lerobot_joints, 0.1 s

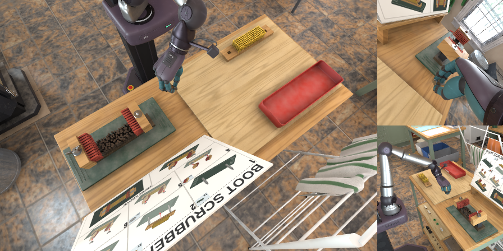R joints -32 17 -35 109 -35 52 97, 480 -93 99, 0 -1 -100, 23 -97 1, 8, tips 15 34 124, 25 56 125, 6 57 126, -10 43 56, -22 42 51. Torso joints 607. Base. Camera 783 -242 660, -26 19 -95, 57 82 1
{"j1.pos": -31.8, "j2.pos": 17.0, "j3.pos": -34.6, "j4.pos": 109.4, "j5.pos": -34.5, "j6.pos": 51.9, "j7.pos": 96.8, "grip.pos": 8, "thumb_x.pos": 15.4, "thumb_y.pos": 34.0, "thumb_z.pos": 124.4, "index_x.pos": 24.5, "index_y.pos": 56.5, "index_z.pos": 125.2, "middle_x.pos": 6.3, "middle_y.pos": 56.9, "middle_z.pos": 125.6, "ring_x.pos": -10.0, "ring_y.pos": 43.2, "ring_z.pos": 55.7, "little_x.pos": -22.0, "little_y.pos": 42.0, "little_z.pos": 50.7, "t1.pos": 606.6, "forward.pos": 0.0, "left.pos": 0.0, "turn_left.pos": 0.0}

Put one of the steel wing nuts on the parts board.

{"j1.pos": -37.5, "j2.pos": 19.4, "j3.pos": -32.4, "j4.pos": 113.1, "j5.pos": -35.6, "j6.pos": 50.4, "j7.pos": 105.2, "grip.pos": 0, "thumb_x.pos": 17.5, "thumb_y.pos": 48.9, "thumb_z.pos": 120.1, "index_x.pos": 22.7, "index_y.pos": 49.4, "index_z.pos": 122.5, "middle_x.pos": 5.7, "middle_y.pos": 48.5, "middle_z.pos": 121.7, "ring_x.pos": -10.1, "ring_y.pos": 43.5, "ring_z.pos": 55.6, "little_x.pos": -21.4, "little_y.pos": 41.6, "little_z.pos": 51.1, "t1.pos": 606.6, "forward.pos": -0.2, "left.pos": 0.1, "turn_left.pos": 0.0}
